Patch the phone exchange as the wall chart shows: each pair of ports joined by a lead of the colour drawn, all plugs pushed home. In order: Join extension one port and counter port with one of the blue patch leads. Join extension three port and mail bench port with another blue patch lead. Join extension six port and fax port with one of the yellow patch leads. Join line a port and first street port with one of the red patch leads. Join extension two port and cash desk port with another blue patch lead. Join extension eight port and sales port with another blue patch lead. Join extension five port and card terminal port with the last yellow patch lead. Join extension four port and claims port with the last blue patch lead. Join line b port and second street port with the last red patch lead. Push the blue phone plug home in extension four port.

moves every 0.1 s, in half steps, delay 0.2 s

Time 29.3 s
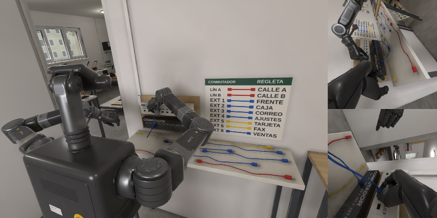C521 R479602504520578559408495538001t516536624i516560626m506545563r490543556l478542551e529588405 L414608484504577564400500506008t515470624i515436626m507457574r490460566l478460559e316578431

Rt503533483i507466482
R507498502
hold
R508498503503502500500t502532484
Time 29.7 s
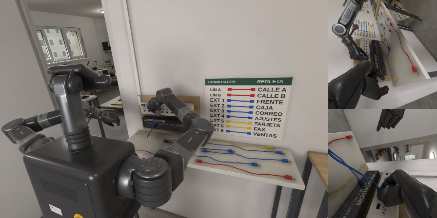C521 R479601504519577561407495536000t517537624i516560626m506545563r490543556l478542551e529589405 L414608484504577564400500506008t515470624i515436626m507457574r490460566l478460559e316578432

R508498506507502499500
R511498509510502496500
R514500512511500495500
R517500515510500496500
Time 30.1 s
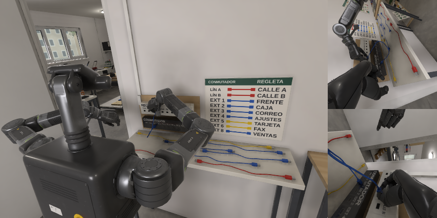C521 R479601505520576562407495536000t517537624i516560626m506545563r490543556l478542551e530589405 L414608484504577564400500506008t515470624i515436626m507457574r490460566l478460559e316578432

R518502516509502497500
R517500515
hold
R515502513
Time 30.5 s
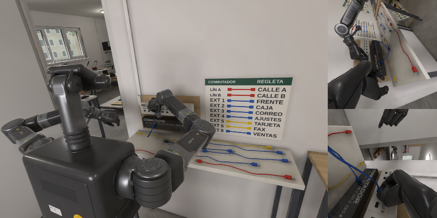C521 R480601506521571567407495535000t518538624i516560626m506545563r490543556l478542551e530590404 L414607483504576564400500506008t515470624i515436626m507457574r490460566l478460559e316578432

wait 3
R511502509t499517494i502481493e501492499
R506500503t499500500i500499500
R501500499t500499500i500501500
R497500494t500499500i501502500
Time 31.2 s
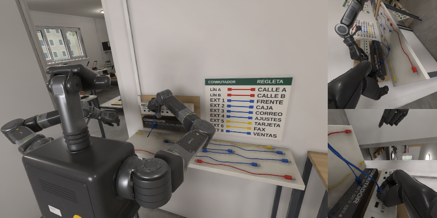C521 R480601506521571567407495535000t518537624i516560626m506545563r490543556l478542551e530590404 L414607483504576564400500506008t515470624i515436626m507457574r490460566l478460559e316578431

Rt500499499
Rt500498500i500502500
Rt501497500i500503500
Rt501497500i500502500
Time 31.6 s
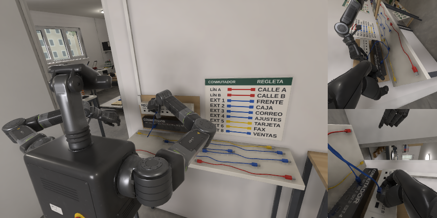C521 R480602506522571567407495536005t517534624i516563626m506545563r490543556l478542551e531589404 L415608484504577564400500506008t515470624i515436626m507457574r490460566l478460559e316578432

Rt501499500
Rt499499500m500499504r500498503l501498502
Rt498499500i499499499m500498507r500499503l500499503
R499498496499502499500t497499500m500499508r500498506l501498505
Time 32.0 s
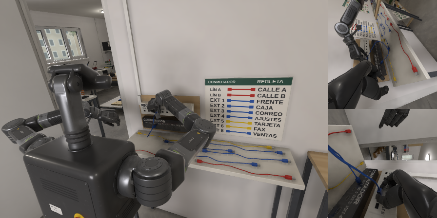C521 R479601506522571567407495536009t518532624i516565626m506545563r490543556l478542551e531589404 L414608484504577564400500506008t515470624i515436626m507457574r490460566l478460559e316578431

R494502494497506491500l500499504
R494502494496508490500m500501504
Rm500500502r500500502l500500502
R502496496m500500502r500500502
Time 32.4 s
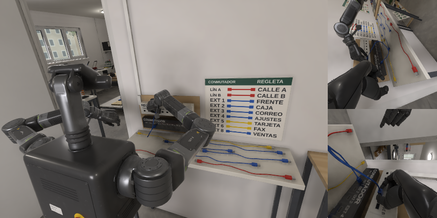C521 R479602505526571566408499539008t516531624i515564625m506544571r490541562l478540556e530589404 L415608484504577564400500506008t515470624i515436626m507457574r490460566l478460559e316578431

Rm500500502r500500502l501500502
Rr500500502
Rt500501500i500498500r500499502l501499502
Rt500503500i500496500
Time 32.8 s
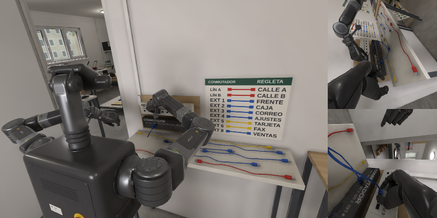C521 R479602505528571565408500540008t515531624i515564625m507544573r490541564l478540558e530588405 L414608484504577564400500506008t515470624i515436626m507457574r490460566l478460559e316578431

hold
Rt499503500i500496500
Rt500501500i501496500
Rt500499500i500499500
Rt501512496i502488495m500500499r500500499l500501498
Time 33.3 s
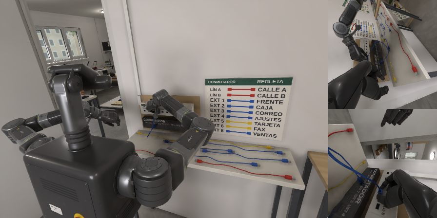C521 R479602505528571565408500540005t515533624i515561625m507544574r490540566l479539560e530588405 L414608484504577564400500506008t515470624i515436626m507457574r490460566l478460559e316578431

Rt502525490i504476489m500500497r500500497l500500497
Rt504533485i506469484l501500497
Rm500500497r500500497l501500497
Rm500500497r500500497
Rm500500497l500500497
